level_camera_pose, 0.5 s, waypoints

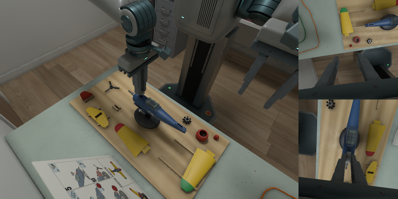R -23 467 412, 0 100 0, -67 0 -74, 15. L 269 322 268, 0 100 1, -74 0 67, 54. Base. Camera 1427, 2 79 62, 100 -2 0
R494617353500600500433500426015 L567581317500600501426500567054 B500500500

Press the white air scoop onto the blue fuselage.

R494620352500600500433500426000
